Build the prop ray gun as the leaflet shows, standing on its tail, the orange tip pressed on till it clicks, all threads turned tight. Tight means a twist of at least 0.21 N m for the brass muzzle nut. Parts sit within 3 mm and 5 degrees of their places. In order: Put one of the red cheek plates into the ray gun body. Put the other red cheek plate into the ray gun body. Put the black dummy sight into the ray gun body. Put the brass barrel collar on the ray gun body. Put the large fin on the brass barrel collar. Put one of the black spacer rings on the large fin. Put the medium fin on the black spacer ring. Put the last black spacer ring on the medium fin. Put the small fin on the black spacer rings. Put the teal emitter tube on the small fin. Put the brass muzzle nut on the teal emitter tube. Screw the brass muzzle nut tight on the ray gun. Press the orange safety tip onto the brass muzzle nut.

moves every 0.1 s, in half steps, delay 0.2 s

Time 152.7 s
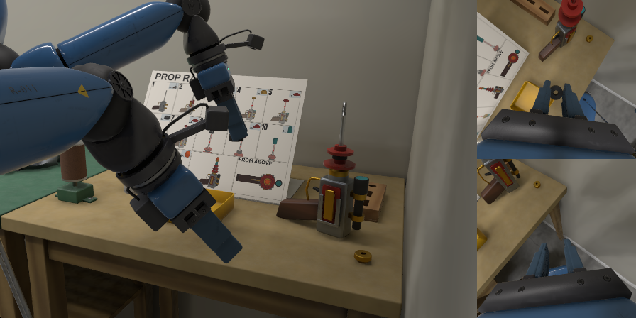C515 R498561370555579527544500410032e442504278 L505540440540592501500501400026e410514415

L588446500499508502500
L588448497501510503500
L588450497501510503500
L588454497499510502500
L570472498498510503500
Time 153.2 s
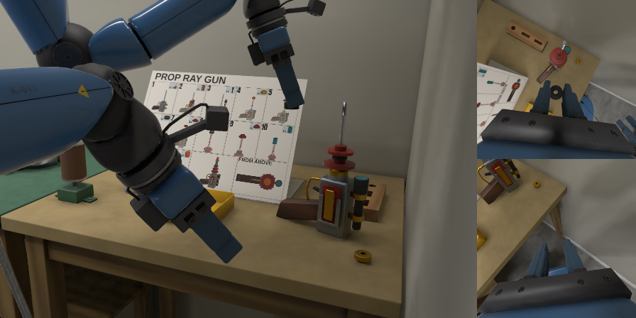C515 R498561370555579527544500410032e442504278 L529525440538593497492501400026e438505422

L543498499
L519510500500502500500
L504506500
hold
hold
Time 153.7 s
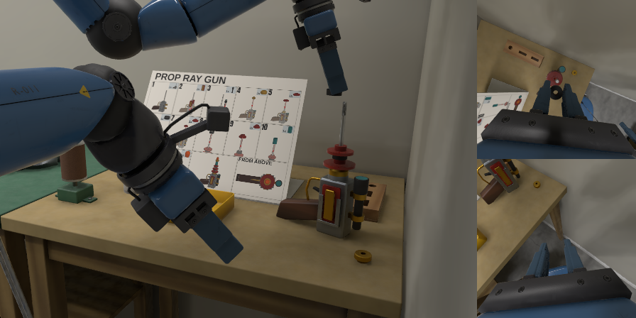C515 R498561370555579527544500410032e442504278 L545520440535594494485499401026e453496425

hold
L510500499
L519500496
L520502494
L518504495
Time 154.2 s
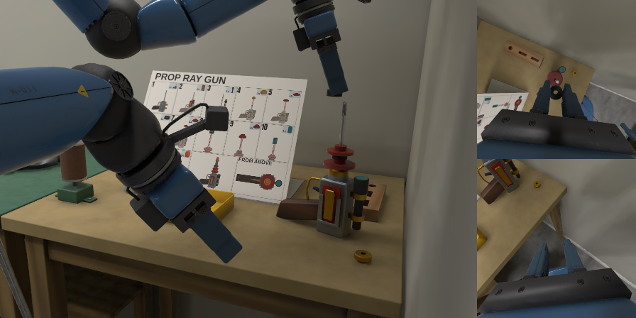C515 R498561370555579527544500410032e442504278 L546521440535593494485499401026e453495425

L512506496
L504510498
L500512500
L499512502
L499516502
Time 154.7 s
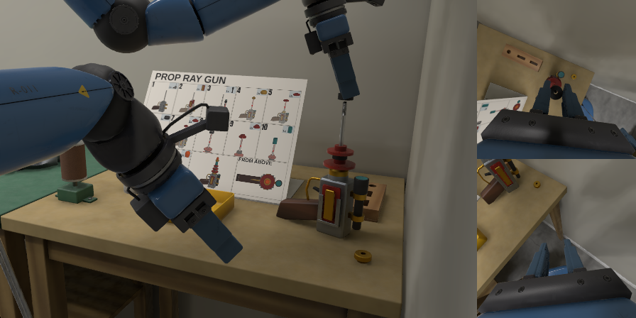C515 R498561370555579527544500410032e442504278 L550522439535593494485499401026e456493425

L500524500
L500534500
L500542500
L498546499
L498546499
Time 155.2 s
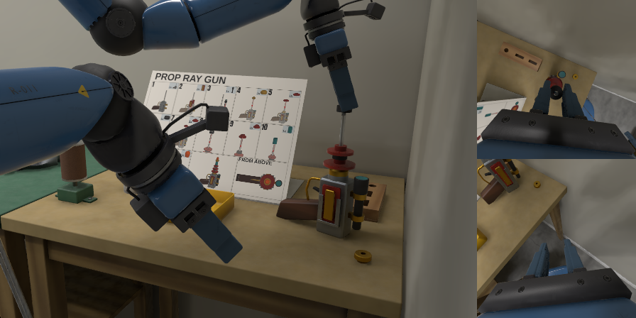C515 R498561370555579527544500410032e442504278 L550528439535593494485499401026e454495425

L500544500
L500536500
L500526500
L500516500
hold
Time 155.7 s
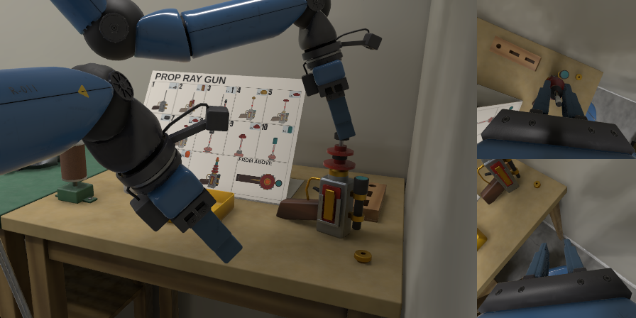C515 R498561370555579527544500410032e442504278 L550541439535593494485499401026e452496424

hold
hold
L499500502502500501523
hold
hold
hold
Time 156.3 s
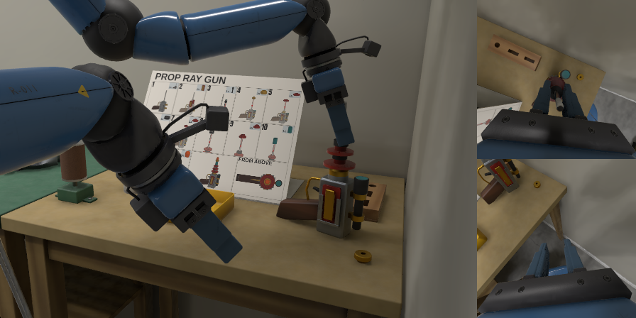C515 R498561370555579527544500410032e442504278 L550543439535594495485500401026e452496424

hold
hold
L497490498
L493476500
L483458504
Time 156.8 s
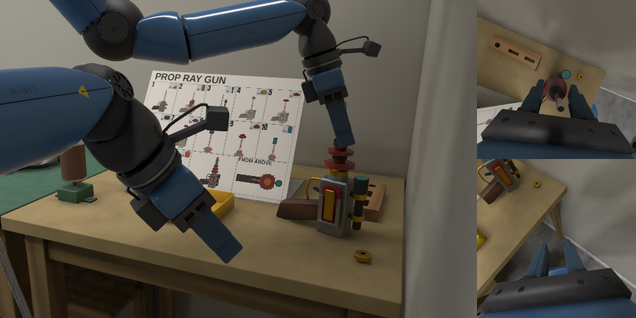C515 R498561370555579527544500410032e442504278 L550543439535594495485500401049e452496424

L471440505
L453456510500498500500
L430500519500494500500
L413536525500492500500
L409550527500490500500
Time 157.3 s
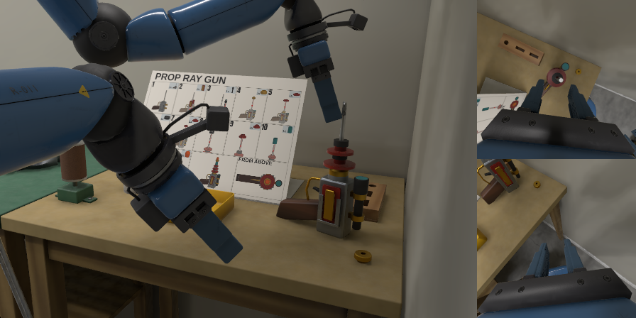C515 R498561370555579527544500410032e442504278 L541532441535593495486500401049e448499424

L411552528500488500500
L411550528500488500500
L411550528500488500500
L411548528502488501500
L410546530502486501500
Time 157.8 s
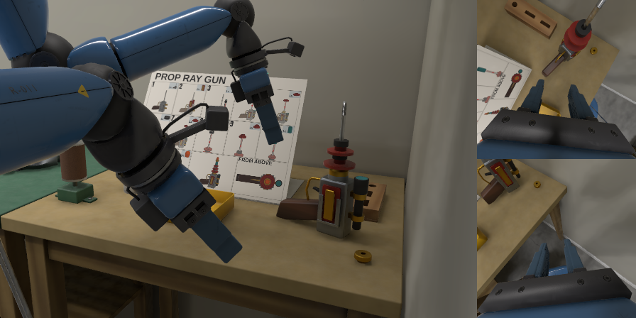C515 R498561370555579527544500410032e442504278 L516545449536593499497500400049e426510421

L410544533500484500500
L409542534499482502500
L407542533501482503500
L407540533502480501500
L407540533502478501500
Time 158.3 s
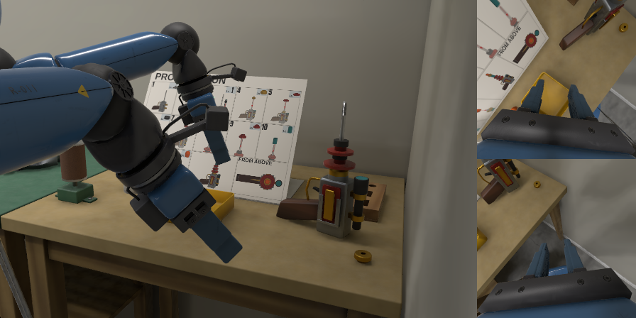C515 R498561370555579527544500410032e442504278 L491558457535593504511500401049e405515415

L407538533499476502500
L406536535499476502500
L411538535502476501500
L417542532501476503500
L437542524501480503500
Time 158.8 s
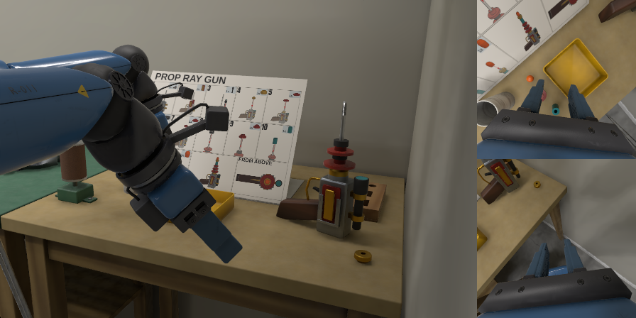C515 R498561370555579527544500410032e442504278 L465568467533594511532500405049e391514404

L466540512502488501500
L490528505
L499512502
hold
hold
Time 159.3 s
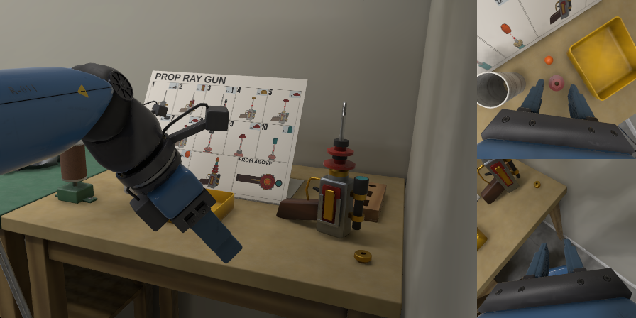C515 R498561370555579527544500410032e442504278 L454578471531594516544501410049e389513398

L504508500
L509516501497500501500
L512522503
L513524506
L508520505
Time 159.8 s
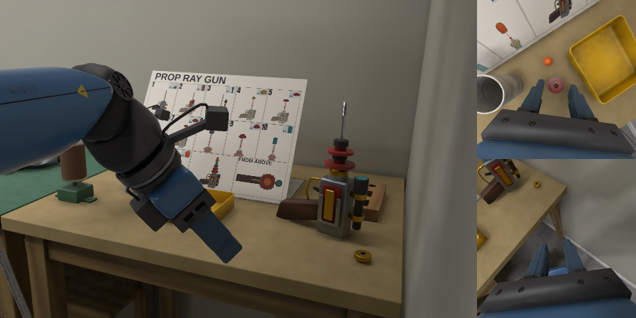C515 R498561370555579527544500410032e442504278 L455581471530594515544500410049e389514399

L505514503
hold
hold
hold
L500500500500500500460
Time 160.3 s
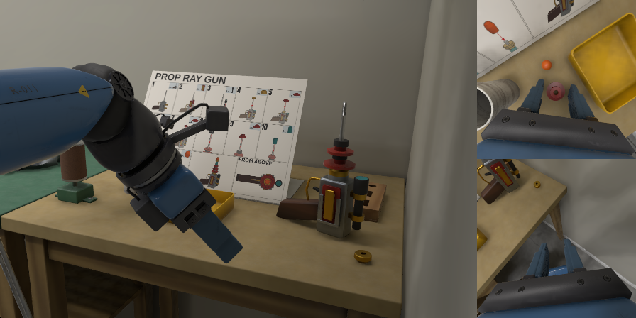C515 R498561370555579527544500410032e442504278 L457585472530594515544500410049e391514402

L500500500500500500460
L500500500500500500460
hold
L500500500500500500462
hold
hold
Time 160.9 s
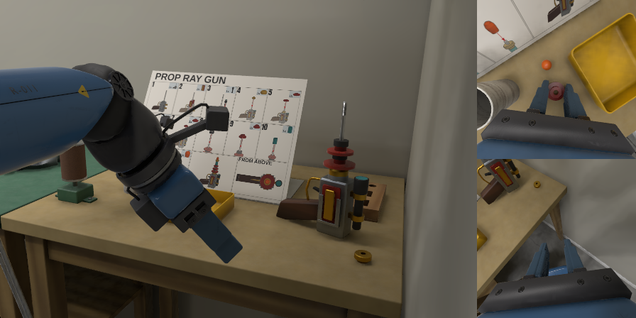C515 R498561370555579527544500410032e442504278 L457585472530594515544500410024e391514402

hold
L500490500
L500476500
L508458495500506500500
L519440489500516500500
L541432481500524500500
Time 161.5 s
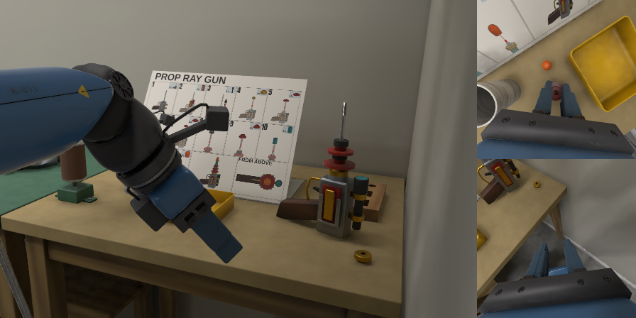C515 R498561370555579527544500410032e442504278 L457582472530594515544500410021e391514401

L564436474500528500500
L577442469500528500500
L581444466498524499500
L581442466498522499500
L580442468498522499500
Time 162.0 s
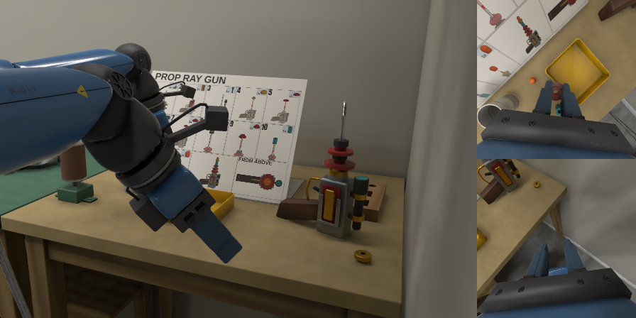C515 R498561370555579527544500410032e442504278 L470565466533594509524501403021e393515406

L580442468498520499500
L581444466498518499500
L583444468500518500500
L582444469500516500500
L582444469498514499500
